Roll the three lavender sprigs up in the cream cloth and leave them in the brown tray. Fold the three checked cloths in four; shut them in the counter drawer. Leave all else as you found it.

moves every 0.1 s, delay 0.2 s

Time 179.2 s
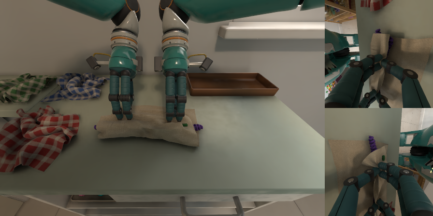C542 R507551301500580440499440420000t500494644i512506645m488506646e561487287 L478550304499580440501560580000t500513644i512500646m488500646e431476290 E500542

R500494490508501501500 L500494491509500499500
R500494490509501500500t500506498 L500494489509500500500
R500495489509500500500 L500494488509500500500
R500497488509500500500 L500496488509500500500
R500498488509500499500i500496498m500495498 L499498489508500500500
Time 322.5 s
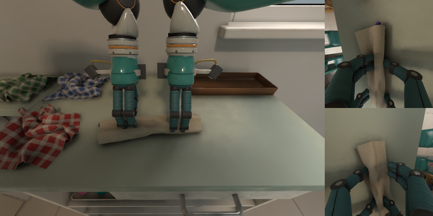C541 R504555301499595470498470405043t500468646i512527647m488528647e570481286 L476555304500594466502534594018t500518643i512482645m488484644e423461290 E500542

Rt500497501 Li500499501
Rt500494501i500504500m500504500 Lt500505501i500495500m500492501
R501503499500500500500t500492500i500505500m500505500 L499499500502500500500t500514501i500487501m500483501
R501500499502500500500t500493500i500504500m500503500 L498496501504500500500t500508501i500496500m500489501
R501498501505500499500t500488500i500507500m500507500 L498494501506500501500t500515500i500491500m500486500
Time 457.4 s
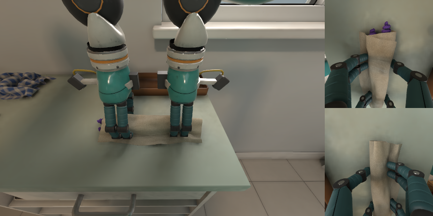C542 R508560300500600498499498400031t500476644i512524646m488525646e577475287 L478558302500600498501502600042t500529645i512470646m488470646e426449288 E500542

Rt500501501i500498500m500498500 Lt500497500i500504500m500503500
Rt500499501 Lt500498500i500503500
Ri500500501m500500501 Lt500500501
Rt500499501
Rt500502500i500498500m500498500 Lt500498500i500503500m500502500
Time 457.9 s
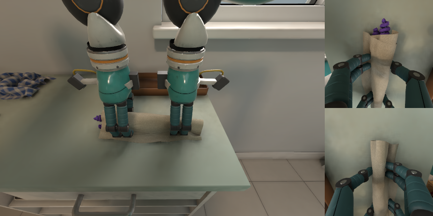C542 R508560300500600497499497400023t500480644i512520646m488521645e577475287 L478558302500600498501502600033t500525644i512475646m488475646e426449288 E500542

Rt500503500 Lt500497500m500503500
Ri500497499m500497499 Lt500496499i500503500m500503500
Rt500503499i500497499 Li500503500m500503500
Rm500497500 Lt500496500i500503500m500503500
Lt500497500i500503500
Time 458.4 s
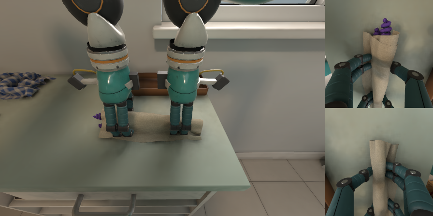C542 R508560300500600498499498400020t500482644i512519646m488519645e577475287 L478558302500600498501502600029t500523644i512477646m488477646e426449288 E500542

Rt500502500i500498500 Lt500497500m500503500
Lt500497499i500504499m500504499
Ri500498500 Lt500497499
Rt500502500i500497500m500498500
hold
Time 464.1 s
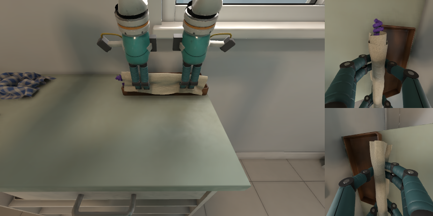C542 R516547334501594534499534406012t500485644i512515646m488514646e581466287 L486546335500594533502467594012t500515645i512485646m488485646e435443288 E500542

R504502522502500500500 L504502523502500499500e507511503
R504502521502500500500 L504502521
R503502520 L503501520502500500500t500497499i500503499
R502501518501500500500 L502500518
R502501514501500500500 L502502514501500500500m500503499
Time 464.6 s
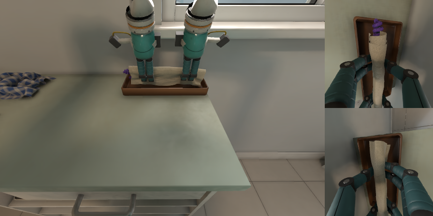C542 R518548346501593536498536407012t500485644i512515646m488514646e579468287 L488547347501593536501464593011t500514645i512486646m488486646e439449289 E500542

R502501510 L502501511
R501501506 L501501506
Lt500497499
hold
hold
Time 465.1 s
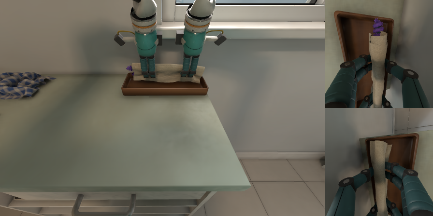C542 R519548352500593537498537407012t500486644i512515646m488514646e576469288 L489547353501593537501463593011t500514645i512486646m488486646e441453290 E500542

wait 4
R499502501501500500500 L500501501501500500500
R499503501 L499503501
R499505501502500500500 L499505501502500500500
R499506502 L499506502502500500500
R499507501502500500500 L499506502
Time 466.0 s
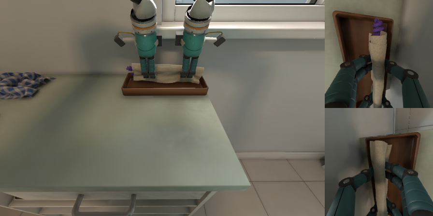C542 R519549352500592538499538408012t500486644i512515646m488514646e576470288 L489548354501592538501462592011t500514645i512486646m488486646e441454290 E500542

R499506501 L499506501501500500500
R499505500 L499506499
R500505499 L500506498
R500506497499500500500 L500505497499500500500
R500506496 L500505496
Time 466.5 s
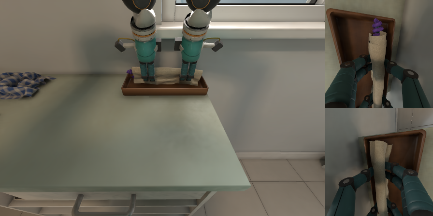C542 R518552353500591541498541409012t500486644i512515646m488514646e575472288 L489551354501591540501460591011t500514645i512486646m488486646e442455290 E500542

R499505496498500500500 L499505496499500500500
R499504495 L499505496498500500500
R500504495498500500500 L500504496497500500500
R501504496497500500500e498498500 L500503496497500500500
R500503497497500500500 L500503496497500500500
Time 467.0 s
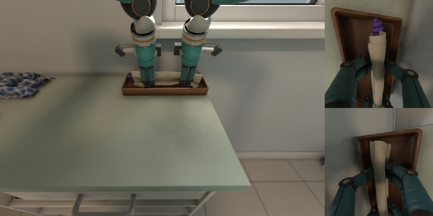C542 R518555351500592539498539408012t500486644i512515646m488514646e575473288 L488554352501592538501462592011t500514645i512486646m488486646e442457290 E500542

R500502498497500500500 L500503498497500500500
R500503500495500500500 L500504499495500500500
R500501501493500500500 L500503500493500500500t500496499i500502500
R500501501490500500500 L500504501490500501500
R500501502489500500500 L501504501489500501500
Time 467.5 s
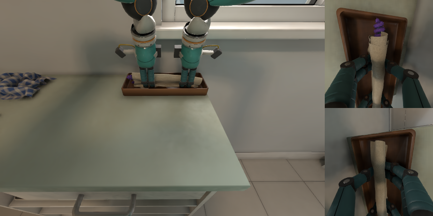C542 R518557349500595533498533405011t500486644i512515646m488514645e574474288 L488555351501594533501467594011t500515645i512487645m488486646e441459290 E500542

R501501502490500500500 L501504500489500500500
R500501501492500500500 L500505499491500500500
R500500501495500500500 L500505499494500500500
L500505498
hold
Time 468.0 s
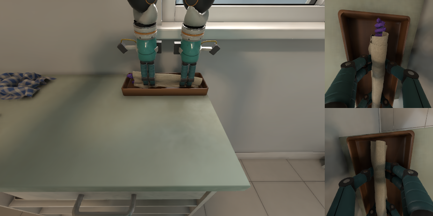C542 R518557350500599516498516401011t500486644i512515646m488513645e567476288 L488555352500599516501484599011t500515645i512487646m488486646e445466290 E500542

hold
R500500501
hold
hold
hold
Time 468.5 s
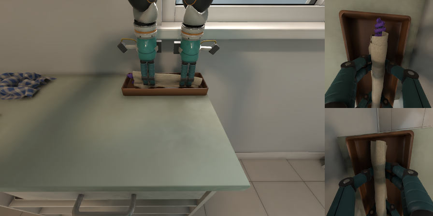C542 R518558350500599514498514401011t500486644i512514646m488513645e566477289 L488555352500599515501485599011t500515645i512487646m488486646e445467290 E500542

hold
hold
hold
hold
hold
hold
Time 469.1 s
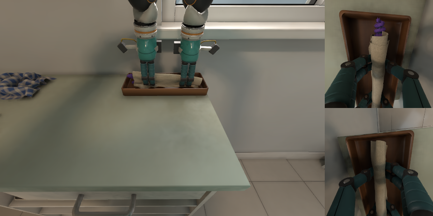C542 R518557350500599514498514401011t500486644i512514646m488513645e566477289 L488555351500599515501485599011t500515645i512487646m488486646e445467290 E500542

hold
hold
R500500500501500500500t500502500 L500503499500500500500t500497499
R500499500t500499501i500501500m500502501 L500501499501500500500t500501500i500499500m500500499
R500499501501500500500t500495501i500504500m500505501 L500500499t500504501i500495501m500496500
R500499502t500493501i500506501m500507501 L500500500t500506501i500494501m500495500
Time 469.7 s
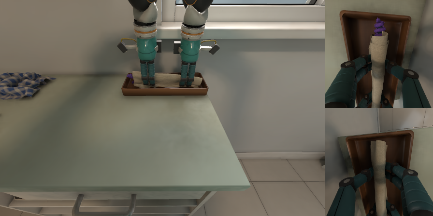C542 R518557349500599515498515401011t500486644i512514646m488513645e567476289 L488555351500599515501485599011t500515645i512487646m488486646e445467290 E500542

R500499502499500500500t500492501i500506501m500507501 L500499502499500500500t500508501i500492501m500492501
R500499502498500500500 L500499503498500500500t500505500i500495500m500496500
R500499502498500500500t500495500i500505500m500505500 L500500503497500500500t500506500i500494500m500494500
R500500502498500500500 L501500502t500503500m500497500
Rt500496500i500504500m500504500 L500500502498500500500t500505500i500494500m500494500
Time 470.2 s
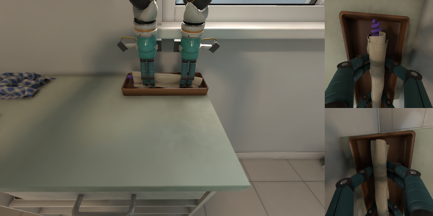C542 R518556350500599514498514401026t500478646i512521647m488521647e566476289 L488554352500599513501487599026t500523646i512479647m488479646e446467290 E500542

R500501501499500500500i500503500m500503500
hold
L501501500
hold
Rt500499500i500501500m500501500 Lt500501500i500499500
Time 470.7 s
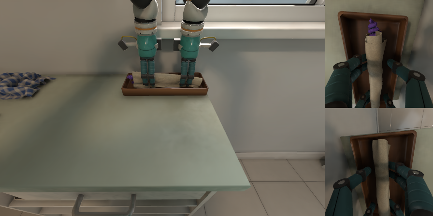C542 R518556351500599512498512401035t500474645i512525647m488525647e564477289 L488554353500599511501489599037t500528645i512473647m488473646e448469290 E500542

R500499500501500500500 L500499499501500500500
R500497499502500500500t500499500i500501500m500501500 L499497499502500500500t500501500m500499500
R500493499504500500500t500499500 L499494499504500500500
R500492498505500500500t500499500i500501500m500501500 L500493499505500500500t500501500i500499500
R500490497506500500500 L500491498506500500500
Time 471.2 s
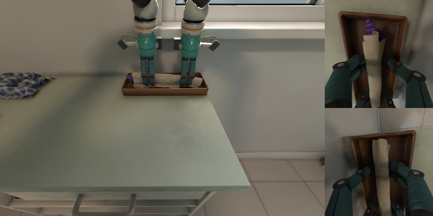C542 R518555351500599514498514401036t500473646i512526647m488526647e565476289 L488553352500599513501487599039t500529645i512472647m488472646e447468290 E500542

R500489497506500500500t500499500i500501500m500501500 L499490497505500500500t500501500m500499500
R500489497505500500500i500501500m500501500 L499490497504500500500
R500490496503500500500t500499500i500501500m500501500 L500490497504500500500
R500490495502500500500i500501500m500501500e506488500 L500491495
R500489494t500499500i500501500m500501500 L499490493502500500500t500501500i500499500
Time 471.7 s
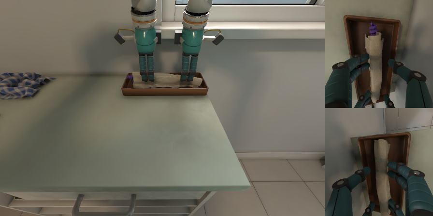C542 R518549350500597524498524403039t500471646i512527647m488527647e572471288 L488548351500597523501477597041t500530646i512472647m488471646e442459290 E500542

R499489492501500500500 L498490491
R499489490t500499500i500501500m500501500 L498489490501500500500
R500488488501500500500 L498489488
R500489487t500499500i500501500m500501500 L498489487501500500500m500499500
R500490488m500501500 L497491487
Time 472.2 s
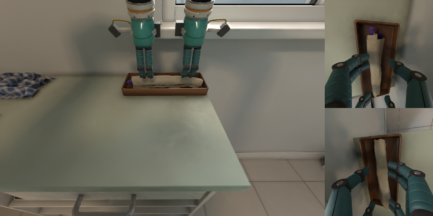C542 R518543345500596527498527404041t500470646i512528647m488528647e576465288 L488542347500596526501474596042t500530646i512471647m488471646e438451289 E500542

R500491488t500499500i500501500m500501500 L497491487e495484496
R500492490m500501500 L498493489
R500494492 L499494492500500500500
R500498496500500500500
L500499499
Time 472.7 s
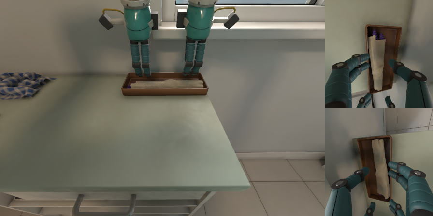C542 R518538339500596527498527404043t500469646i512529647m488529647e580461287 L487537340500596527501473596043t500531646i512471647m488471646e435443287 E500542

hold
R500500500 L500500500
R500499499t500501500m500499500
R501497496 L499497497499500500500
R502493493498500500500i500499500 L498493493498500500500t500499500i500501500
R502489489497500500500t500504499i500496499m500497499 L497489489498500500500t500496499i500503499m500503499
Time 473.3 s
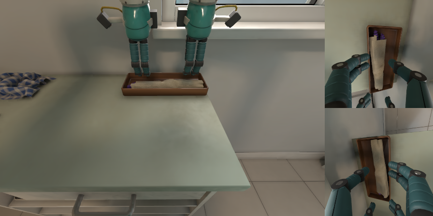C542 R518537338500596527498527404043t500470646i512529647m488529647e581460286 L486537340500596527501473596043t500531646i512471647m488471646e434442287 E500542

R503487487497500500500t500501500i500499500m500499500 L496487486497500500500t500498500i500502500m500502500
R505486485496500500500t500504499i500497499m500497499 L495485484496500500500t500495499i500504499m500504499
R505486483495500500500t500501500i500499500m500498500 L494485484495500500500t500499500i500501500m500502500
R506486483496500500500t500504499i500497499m500497499 L493485484495500500500t500496499i500503499m500503500
R506486483496499500500t500500501i500499500m500499500 L493486484496500500500t500500501i500500501m500501501
